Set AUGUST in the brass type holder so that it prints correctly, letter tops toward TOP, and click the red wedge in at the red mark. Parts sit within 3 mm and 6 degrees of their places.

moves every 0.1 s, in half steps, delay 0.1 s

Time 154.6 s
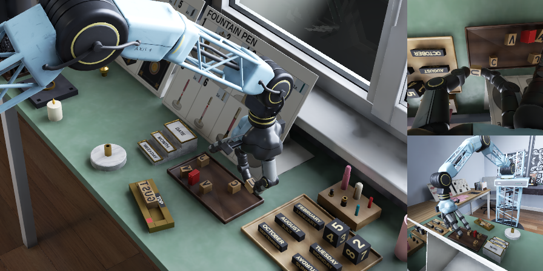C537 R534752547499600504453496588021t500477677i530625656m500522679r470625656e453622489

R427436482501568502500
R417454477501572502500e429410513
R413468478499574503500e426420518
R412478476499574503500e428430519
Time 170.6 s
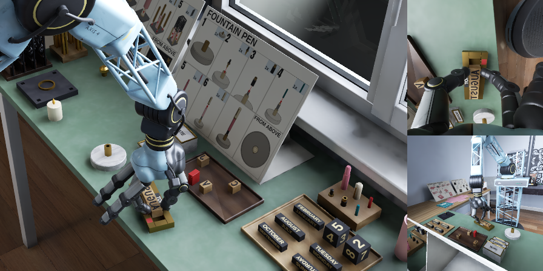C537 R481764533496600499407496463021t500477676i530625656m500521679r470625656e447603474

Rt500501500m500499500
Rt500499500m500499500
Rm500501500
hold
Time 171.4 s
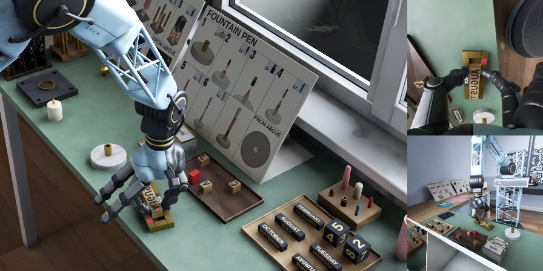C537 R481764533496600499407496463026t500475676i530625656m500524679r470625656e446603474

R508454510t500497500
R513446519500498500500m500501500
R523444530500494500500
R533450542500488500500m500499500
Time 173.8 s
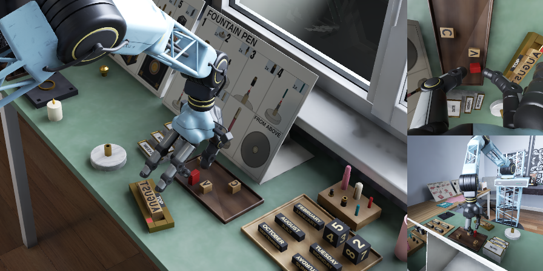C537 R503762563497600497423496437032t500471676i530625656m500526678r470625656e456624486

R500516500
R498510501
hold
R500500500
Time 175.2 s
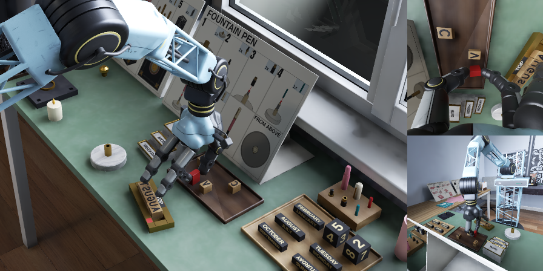C537 R503764563497600497423496437022t500477676i530625656m500523679r470625656e456626487

Rt500507497m500489496
Rm500487495
hold
hold
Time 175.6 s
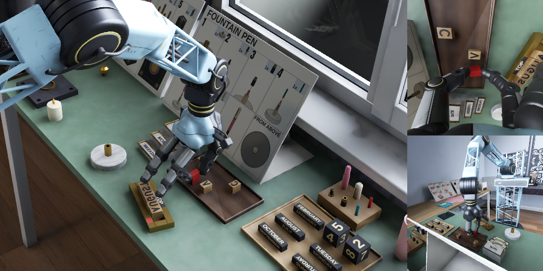C537 R503765563497600497423496437021t500477676i530625656m500522678r470625656e456626487

hold
R500486500
R499472496
R496452489
R493444479
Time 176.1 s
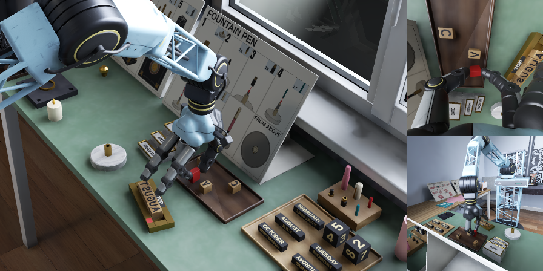C537 R503761563497600497423496437021t500477676i530625656m500522678r470625656e455622485

R491442472500504500500
R485448461500510500500
R472448442501524502500
R462446422501538502500
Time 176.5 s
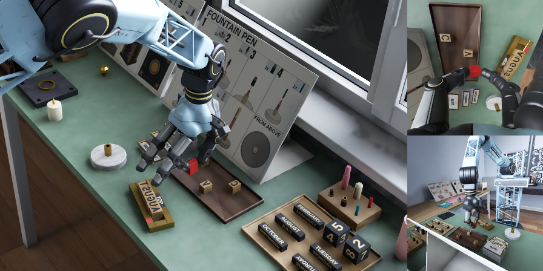C537 R501750556498600498420497441021t500477676i530625656m500522678r470625656e450611478

R453458410500544500500
R450476411498542501500
R457494426499532503500
R464506442499520503500
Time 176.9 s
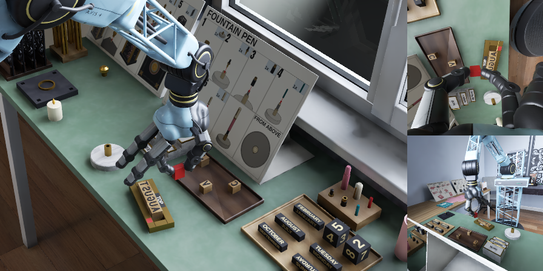C537 R491743539497600499406497466021t500477676i530625656m500522678r470625656e442596469

R471524451499510503500
R473538456e498496494
R480550465
R486554477
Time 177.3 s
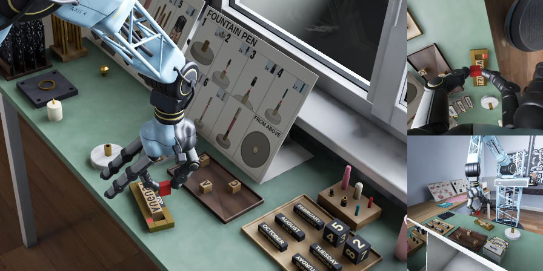C537 R485748529496600499404496472021t500477676i530625656m500522678r470625656e441595467

R492546488
R496530495
R499514498
hold
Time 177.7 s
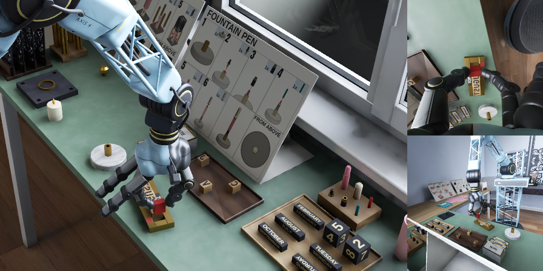C537 R484757527496600499404496472021t500477676i530625656m500522678r470625656e444598468

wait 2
R499500498
R501504497
R501506497
R501508497
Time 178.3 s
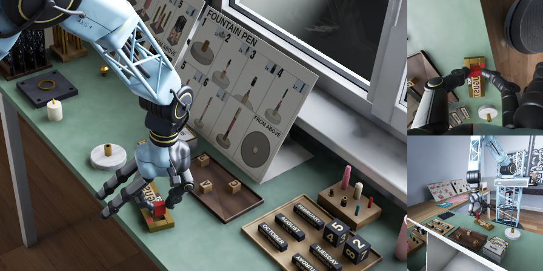C537 R484757527496600499404496472021t500477676i530625656m500522678r470625656e444599468

R499510498
R500510500
R499510504
R498510507
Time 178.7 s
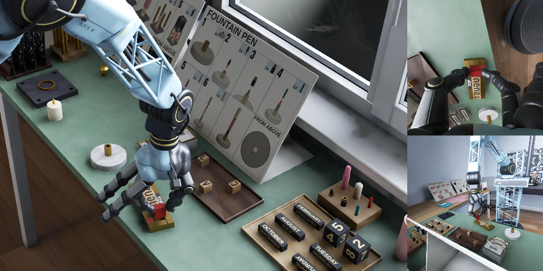C537 R484759527496600499404496472021t500477676i530625656m500522678r470625656e445600469

R496510506
R497508503
R499506503
R501508502
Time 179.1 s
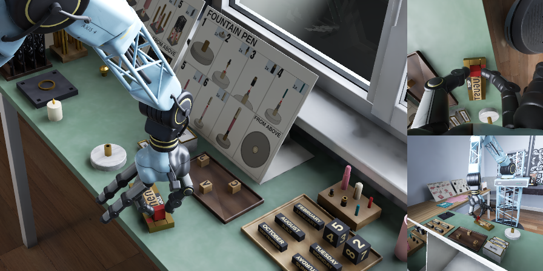C537 R484761528496600499404496472021t500477676i530625656m500522678r470625656e446601470

R500510500
R500510500
R500508500t500499501m500497500
R502508499m500496500
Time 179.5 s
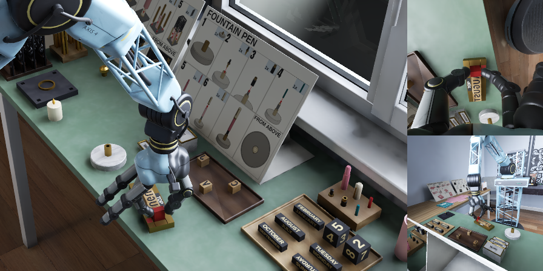C537 R484763528496600499404496472021t500478676i530625656m500522678r470625656e446602471

Rm500494500
Rm500492498
R500500500t500503498m500491497
Rt500504498m500490496
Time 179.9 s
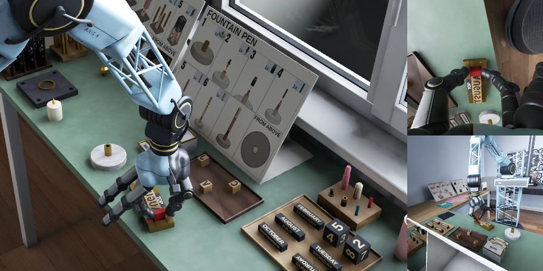C537 R484763528496600499404496472023t500475677i530625656m500522679r470625656e447602471

hold
Rt500490500m500507500
Rt500484500m500511501
Rt500482500m500512501
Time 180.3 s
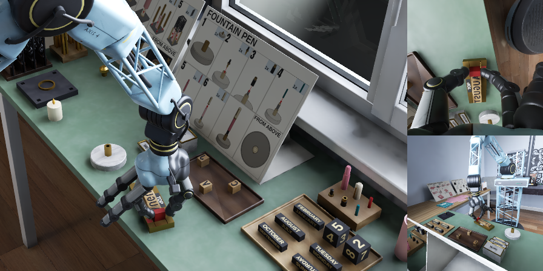C537 R484763528496600499404496472028t500472676i530625656m500523678r470625656e447602471

Rt500496500m500505501
Rt500506500m500498500
Rt500510499m500496499
Rm500496499
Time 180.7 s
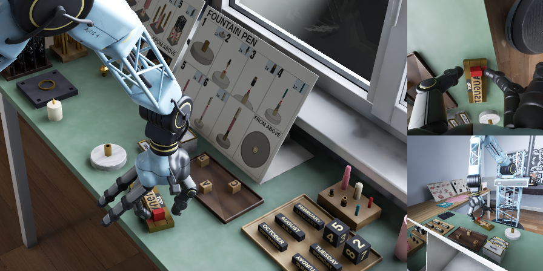C537 R484763528496600499404496472041t500465676i530625656m500530679r470625656e447602471

hold
Rt500503500
hold
hold
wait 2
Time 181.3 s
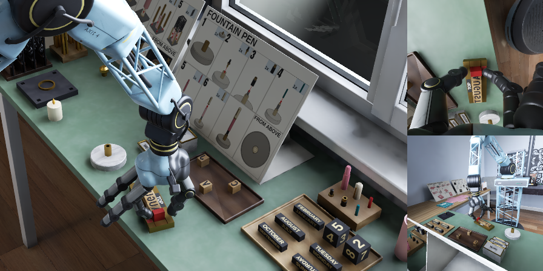C537 R484763528496600499404496472032t500471676i530625656m500527678r470625656e447602471

R500492500
R500484500
R503476501
R505476503
R513480506
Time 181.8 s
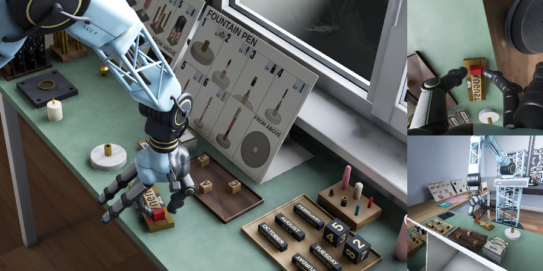C537 R484760528496600499404496472032t500471676i530625656m500527678r470625656e445600470

R519488506
R524496509
R524500509
R516502505
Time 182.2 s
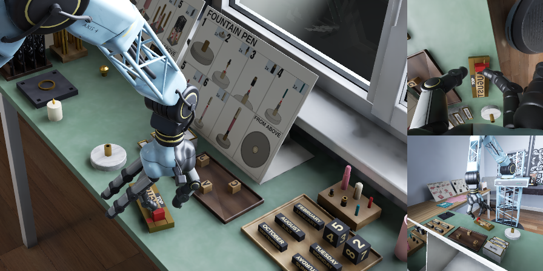C537 R488758529496600499404496472032t500471676i530625656m500527678r470625656e446601469

R509504503
R504508501
R501510502
R500510500
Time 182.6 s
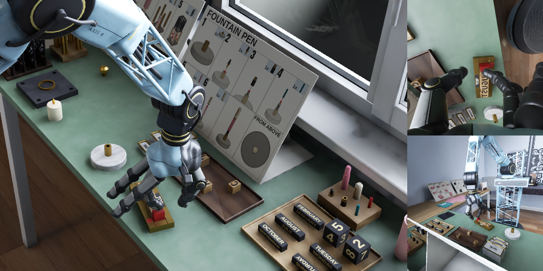C537 R490759530496600499404496472032t500471676i530625656m500527678r470625656e448603470

R500510500
R500510500
R500512500m500502501
R499514498m500505503
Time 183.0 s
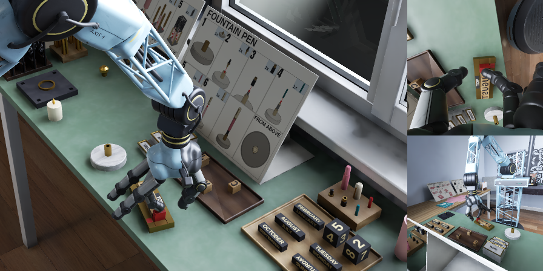C537 R490760530496600499404496472030t500471676i530625656m500524677r470625656e448604470

hold
Rm500504503
R500514500
hold
Rm500504503
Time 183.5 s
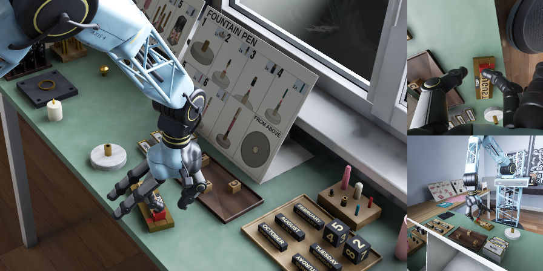C537 R490760530495600499404495472029t500471676i530625656m500524676r470625656e448604470

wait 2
R500516500
R500518500
hold
R502518499
Rm500504503
Rm500503503
hold
Rm500502503
Rm500501503
R500520500
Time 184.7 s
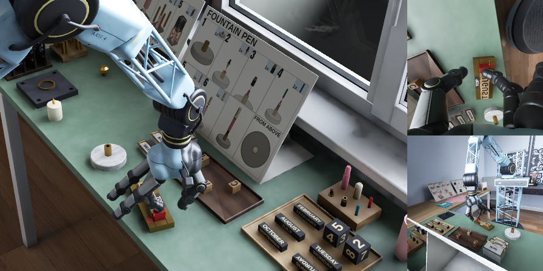C537 R490760530495600498404495472029t500471676i530625656m500524676r470625656e449604470

R500522500m500500503
hold
R502524499
hold
Rm500501503
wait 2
R502526499503500495500
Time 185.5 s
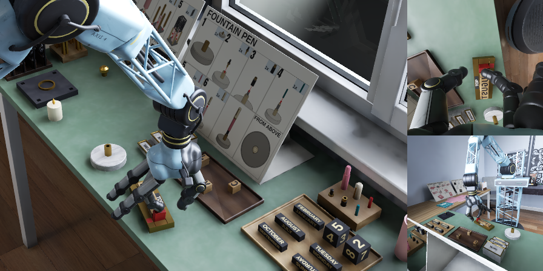C537 R490761530495600498404494472029t500471676i530625656m500523675r470625656e449605470

R502526499504500492500m500501503
R502528499
Rm500500503
Rm500498503
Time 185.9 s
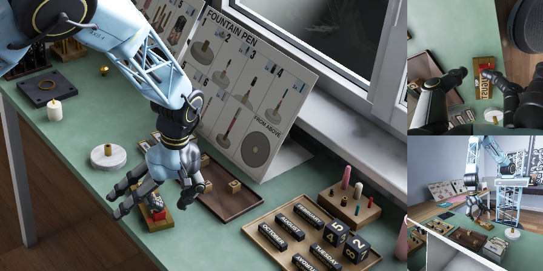C537 R489761530496600499404496472028t500471676i530625656m500523674r470625656e448604470

Rm500497503
Rm500495502
Rm500494502
Rm500492502
R504520501
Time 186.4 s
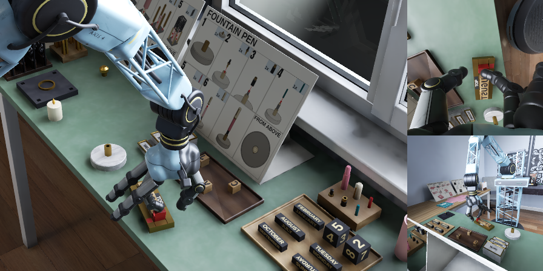C537 R489761530496600499404496472027t500471676i530625656m500522674r470625656e448604470

R504512501
R504502501
R499490498m500506504
R499486498m500516505
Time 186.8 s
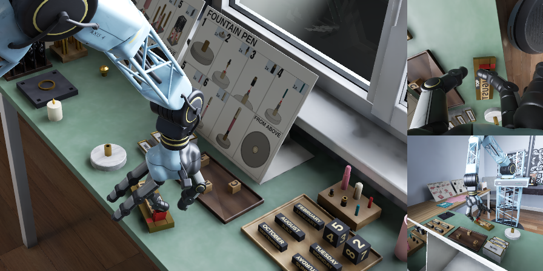C537 R490761530497600500404497472020t500471676i530625656m500514675r470625656e447603470

R497484499499498498500m500516505
R493488498499494498500m500515503
R482494496500490500500m500504500
R475500494500488500500m500498499
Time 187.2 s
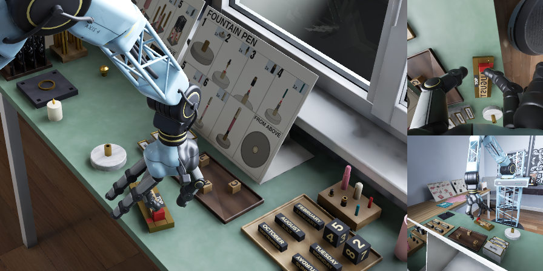C537 R488758530498600499405498468037t500471676i530625656m500532680r470625656e446601469

R472502492500486500500m500495498
R479504494500488500500
R485506494
R495506497500498500500m500499500
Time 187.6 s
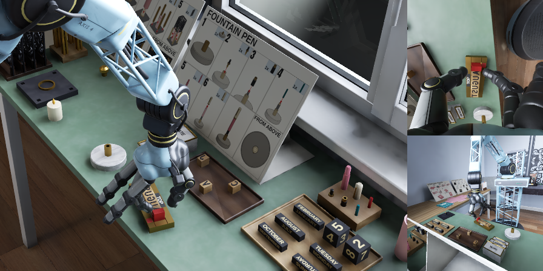C537 R484759528498600499408498461032t500471676i530625656m500527678r470625656e445599469

hold
hold
hold
R498506501499500503500
R498514501497498505500
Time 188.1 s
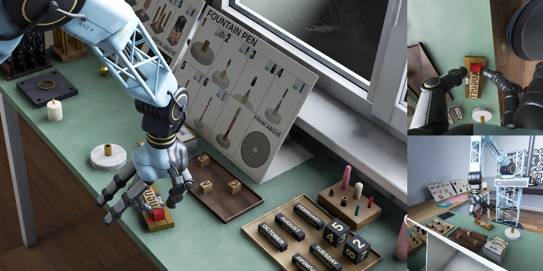C537 R483759528498600499408498461032t500471676i530625656m500527678r470625656e445600469

R500520500
R502520499
R500516500
R498510501
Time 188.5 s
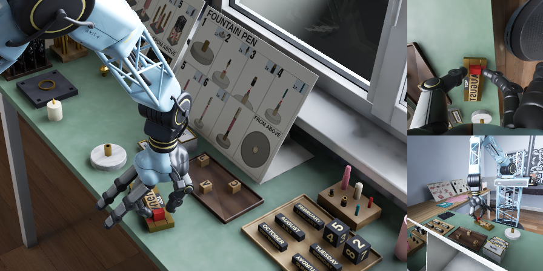C537 R483763528496600498408496460032t500471676i530625656m500526678r470625656e447603470

hold
hold
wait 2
Rt500506500m500494500
hold
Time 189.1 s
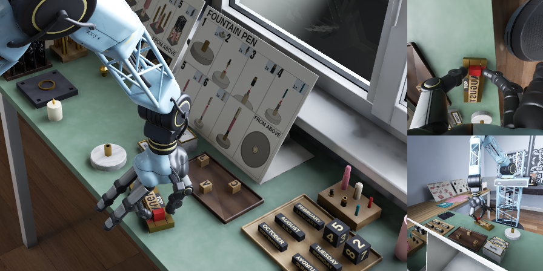C537 R483764528496600498408496460031t500472676i530625656m500526678r470625656e447603470

hold
Rt500503500
Rt500504500m500496500
R500502500t500505499m500494499
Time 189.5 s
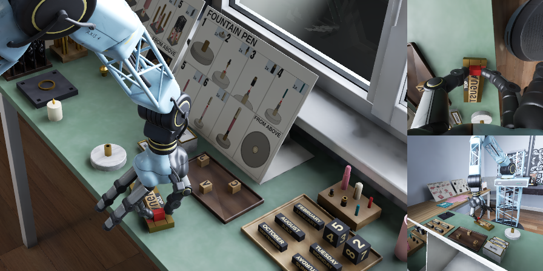C537 R483763528496600498408496460023t500476676i530625656m500523678r470625656e447603470

Rt500506499m500492499
Rt500506498m500491497
Rm500490497
Rt500506497m500489495
hold
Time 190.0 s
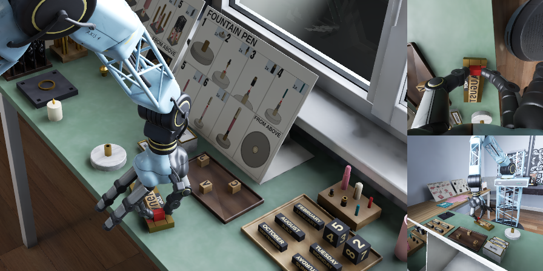C537 R483764528496600498408496460021t500477676i530625656m500522679r470625656e447603470

hold
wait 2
R500498500
hold
R500496500
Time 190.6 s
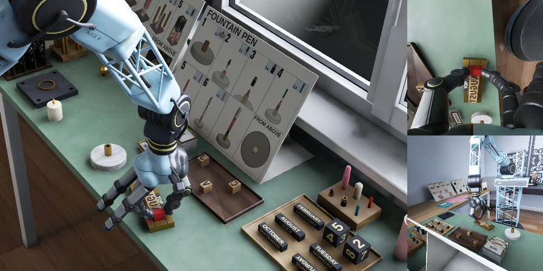C537 R483764528496600498408496460021t500477676i530625656m500521678r470625656e447603470

hold
R500496500
hold
hold
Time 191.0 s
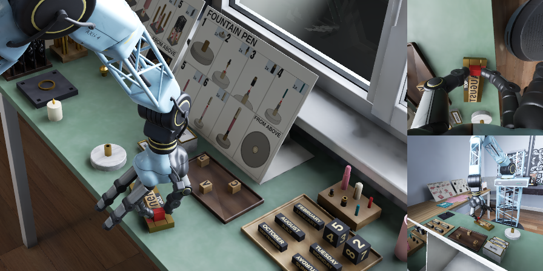C537 R483763528496600498408496460021t500477676i530625656m500521678r470625656e447603470

R500498500
hold
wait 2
R499496498
R499490498
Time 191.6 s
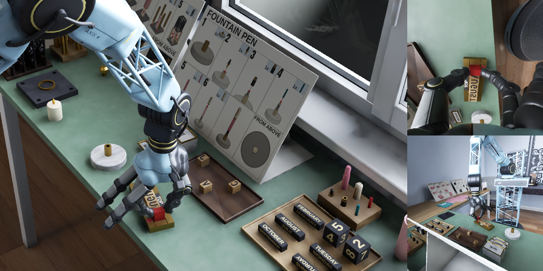C537 R483763528496600498408496460021t500477676i530625656m500521678r470625656e447602469

R500482500
R500480500
R500480500
R500482500
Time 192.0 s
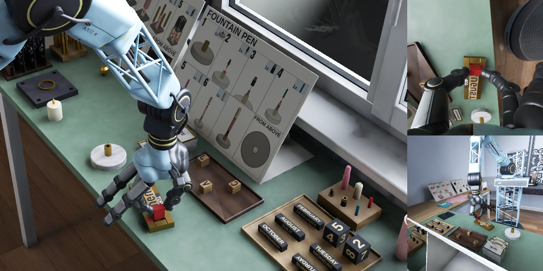C537 R483759528496600498408496460021t500477676i530625656m500521678r470625656e446600468

R501486502
R500492500
hold
hold
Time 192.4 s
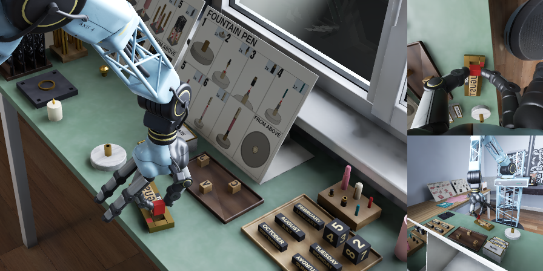C537 R483757528496600498408496460021t500477676i530625656m500521678r470625656e445599468

R500500500
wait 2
R500504500
R500508500
R500514500
R500516500
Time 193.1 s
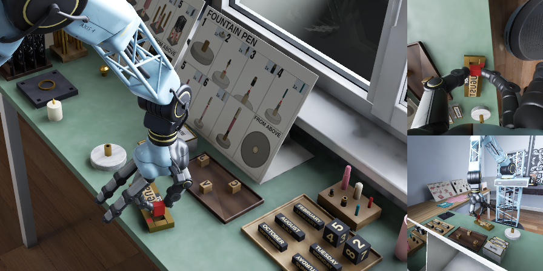C537 R483759528496600498408496460021t500477676i530625656m500521678r470625656e446600468

R500518500
R501516502
R500514500
R500512500
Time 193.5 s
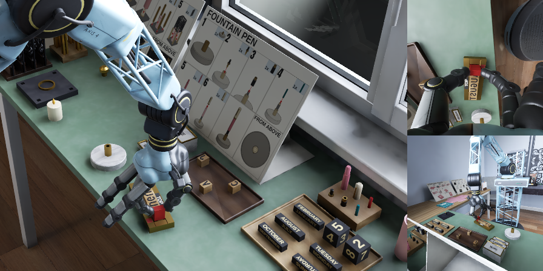C537 R483762528496600498408496460021t500477676i530625656m500521678r470625656e447602469

R499510498
R500508500
hold
hold
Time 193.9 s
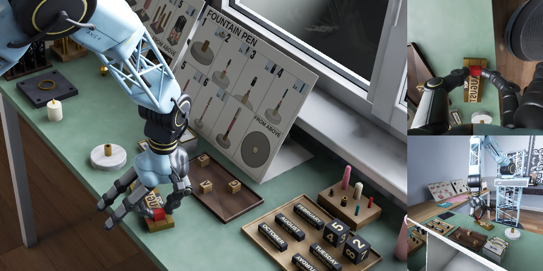C537 R483764528496600498408496460021t500477676i530625656m500521678r470625656e448603470

hold
Rt500495500m500505500
Rt500491500m500509500
Rt500488500m500510500
Rt500494500m500505500
